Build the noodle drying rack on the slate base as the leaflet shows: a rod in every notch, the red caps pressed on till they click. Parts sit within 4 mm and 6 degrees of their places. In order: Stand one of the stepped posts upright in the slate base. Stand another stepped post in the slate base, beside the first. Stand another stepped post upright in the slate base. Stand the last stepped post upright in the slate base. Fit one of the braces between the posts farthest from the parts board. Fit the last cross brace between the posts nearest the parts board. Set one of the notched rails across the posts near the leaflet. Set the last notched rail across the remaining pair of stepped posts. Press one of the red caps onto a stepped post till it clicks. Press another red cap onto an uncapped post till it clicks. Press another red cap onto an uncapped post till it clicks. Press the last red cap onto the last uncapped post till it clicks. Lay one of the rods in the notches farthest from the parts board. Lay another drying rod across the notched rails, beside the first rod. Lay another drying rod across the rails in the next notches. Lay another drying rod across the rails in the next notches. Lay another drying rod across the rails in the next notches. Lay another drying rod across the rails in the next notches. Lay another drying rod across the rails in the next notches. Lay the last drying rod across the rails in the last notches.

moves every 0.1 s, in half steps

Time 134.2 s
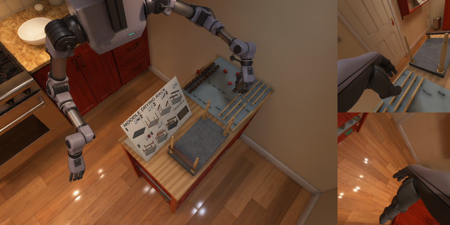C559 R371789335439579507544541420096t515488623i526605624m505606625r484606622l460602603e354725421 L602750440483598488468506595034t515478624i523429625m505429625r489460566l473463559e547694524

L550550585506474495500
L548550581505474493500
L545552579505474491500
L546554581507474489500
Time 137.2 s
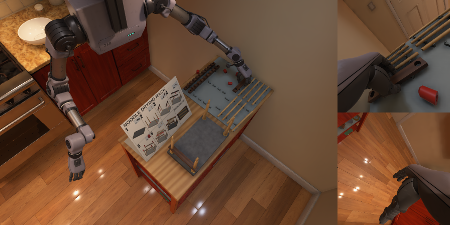C559 R371789335439579507544541420096t515488623i526605624m505606625r484606622l460602603e354725421 L627793483510599491429514569026t515474625i522433626m505433626r489460566l473463559e540705520

Lt502484495i499508497m500508496r500500497l500500498
Lt503475491i499514496m500514495
L500498500t503474490i499515496m500514494r500500497l500500497
L500482500r500500497
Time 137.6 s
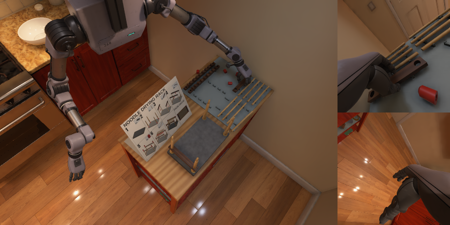C559 R371789335439579507544541420096t515488623i526605624m505606625r484606622l460602603e354725421 L627793483510599491429513569023t515471624i522434625m505434625r489460564l473463558e539705520

L500466500t503474490r500500497l500500498
L500460498498502502500m500514495l500500498
L497460494498508504500r500500497l500500498
L490450481497518508500
